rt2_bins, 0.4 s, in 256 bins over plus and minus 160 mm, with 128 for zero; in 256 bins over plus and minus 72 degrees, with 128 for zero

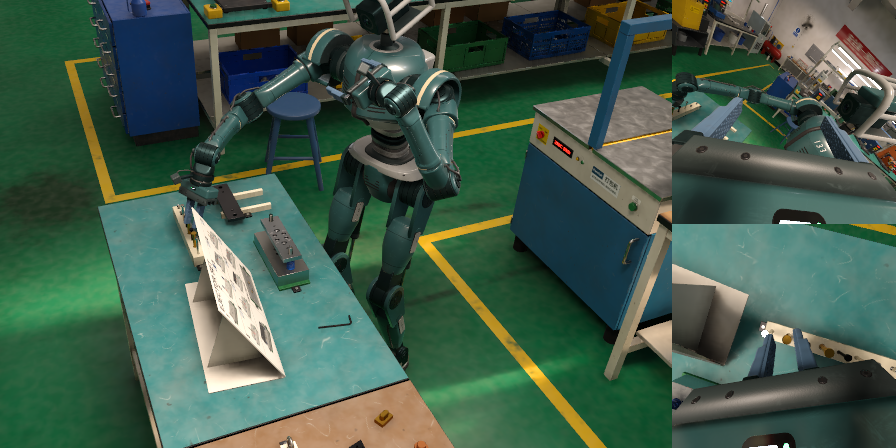R 669 -163 129, 38 4 -92, 10 -100 -1, 26. L 375 162 608, -20 -97 -11, -90 14 41, 110. Base. Camera 1634 1284 1367, -60 -54 -59, -69 72 4

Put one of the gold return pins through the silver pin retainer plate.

0 128 128 126 128 128 128 195 128 128 128 128 128 128 0 128 128 128
